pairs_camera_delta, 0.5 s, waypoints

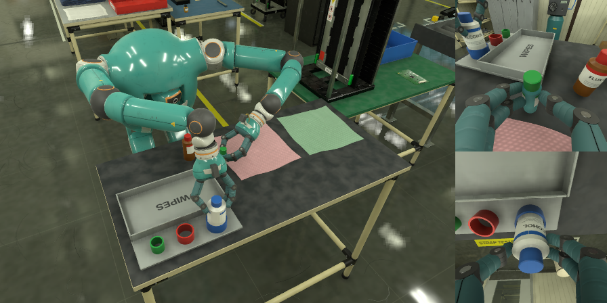R -31 144 897, 14 91 38, 89 -29 35, 44, tips 0 -32 145, 12 29 147, -12 29 147. L -5 8 1112, -66 74 -15, -67 -49 56, 18, tips 0 18 145, 12 -19 147, -12 -15 146. Base. Camera 798, 1 -76 -66

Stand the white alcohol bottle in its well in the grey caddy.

R: position x=+0 y=+0 z=+0 grip=+12 thumb thumb_x=+0 thumb_y=-5 thumb_z=+1 index index_x=+0 index_y=+7 index_z=+0 middle middle_x=+0 middle_y=+7 middle_z=+0 | L: grip=-15 thumb thumb_x=+0 thumb_y=-17 thumb_z=-7 index index_x=+0 index_y=+17 index_z=-7 middle middle_x=+0 middle_y=+12 middle_z=-5
